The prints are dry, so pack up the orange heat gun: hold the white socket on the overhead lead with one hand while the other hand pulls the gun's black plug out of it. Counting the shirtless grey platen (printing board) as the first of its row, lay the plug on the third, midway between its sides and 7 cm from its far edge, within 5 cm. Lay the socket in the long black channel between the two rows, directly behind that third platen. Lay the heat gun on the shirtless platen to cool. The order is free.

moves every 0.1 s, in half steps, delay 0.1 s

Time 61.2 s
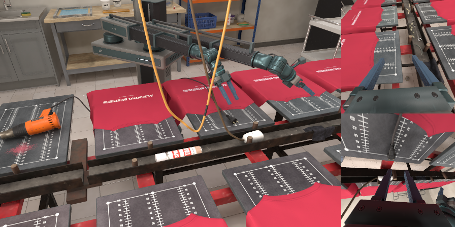C533 R575659511547579461583477551036e527609554 L661648516577561520526499403080e595609522

hold
hold
hold
hold
hold
hold
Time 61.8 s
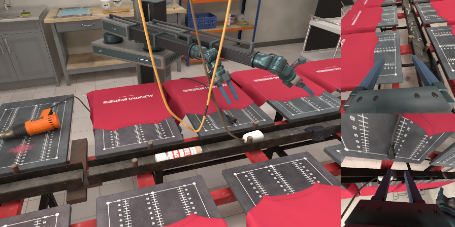C533 R575659511547579461583477551036e527609554 L661648516577561520526499403080e595609522

hold
hold
hold
hold
hold
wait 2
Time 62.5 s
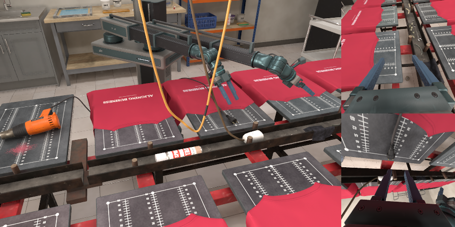C533 R575659511547579461583477551036e527609554 L661648516577561520526499403080e595609522

hold
hold
hold
hold
hold
hold
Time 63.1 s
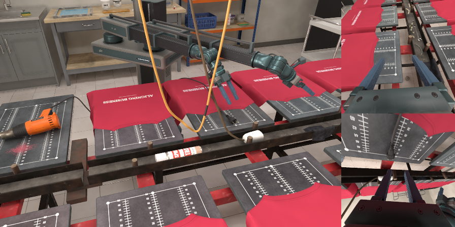C533 R575659511547579461583477551036e527609554 L661648516577561520526499403080e595609522

hold
hold
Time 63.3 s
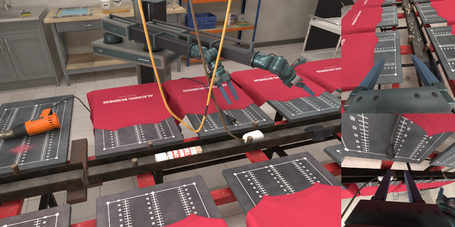C533 R575659511547579461583477551036e527609554 L661648516577561520526499403080e595609522

hold
hold
hold
hold
hold
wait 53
done
